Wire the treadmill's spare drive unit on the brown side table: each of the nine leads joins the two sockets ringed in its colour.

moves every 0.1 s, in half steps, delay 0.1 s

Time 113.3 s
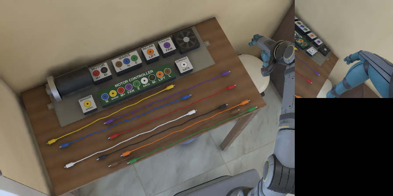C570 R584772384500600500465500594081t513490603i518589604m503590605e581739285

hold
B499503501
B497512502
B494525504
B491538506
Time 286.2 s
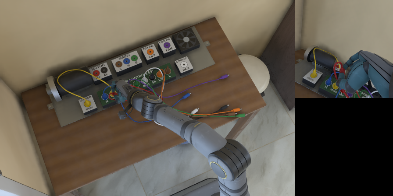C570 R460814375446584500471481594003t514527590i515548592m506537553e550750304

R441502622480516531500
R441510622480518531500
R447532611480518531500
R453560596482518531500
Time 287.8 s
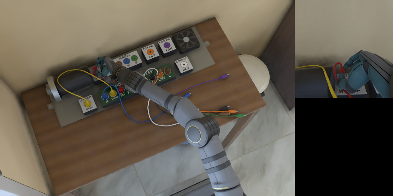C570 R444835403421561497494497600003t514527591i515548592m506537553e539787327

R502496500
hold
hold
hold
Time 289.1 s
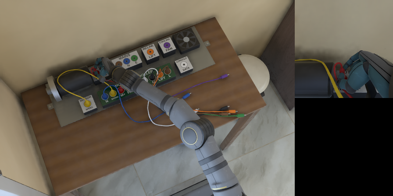C570 R443840403429571496493499600003t514527591i515548592m506537553e535791326

hold
hold
R500506500
hold
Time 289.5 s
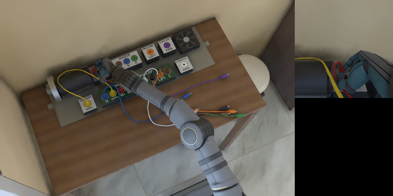C570 R443840403429571496493499600003t515527591i515548592m506537553e535791326

hold
R502506500502500500500t502518490i504483489
R502506500506500501500t502519489i504482488
R502508500510500501500t502520488i504482487
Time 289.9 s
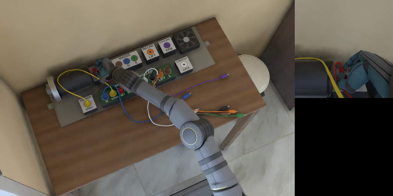C570 R443840403429571496493498600003t515527591i515548592m506537553e535790326

R502512498510500501500
R502514498510500501500
R500518500510500501500
R500522500512500500500
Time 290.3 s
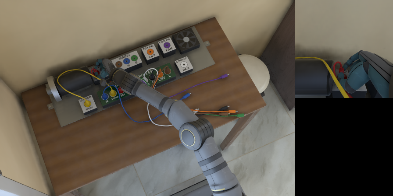C570 R443840403429570501493492599003t516527591i516548592m506537553e533787324

R500522500512500500500
R498520498512500498500
R498518500510500499500
R498516502508500499500
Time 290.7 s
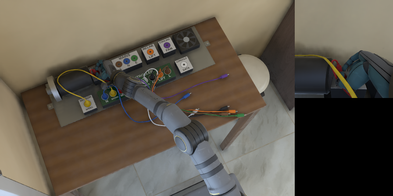C570 R443842403428569506493485599001t516529590i515548592m506537553e527784319

R499516504
hold
Rt501516491i504482487
Rt501510496i502489494
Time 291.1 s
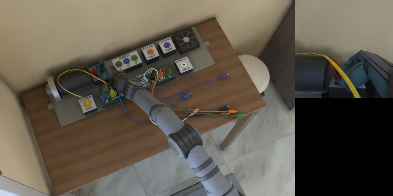C570 R444843403428569508493482598000t516534587i516543589m506537553e525785318

R494504499t500507498i501491496
Rt499500504i499503503m500499509
Rt499501503
hold
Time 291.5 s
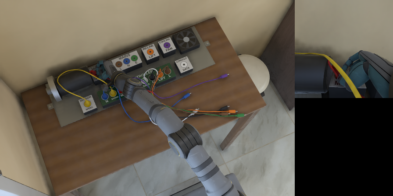C570 R444843403428569508493482598000t515535588i516544591m506536557e524785318

Rt499501502
Rt499501502
R496506501
Rt500501502
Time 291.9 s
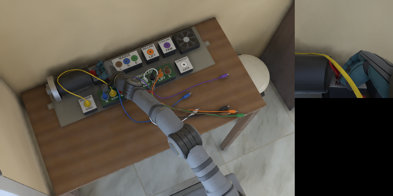C570 R444843403428569508493482598000t515537588i515547592m506536562e524785318

Rt500493502i500501499
R496502501t500485502i499506499
R496498501t500478502i499510499
R496494499t500478503i499509500
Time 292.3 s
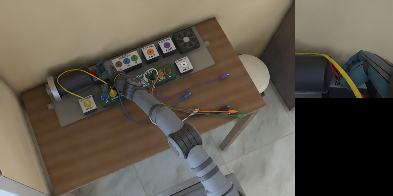C570 R444843404429570508493482598003t515528588i515552591m506536562e525785318

R496492499t500482502
R500488500
R502486502t500497500
Rt500506500
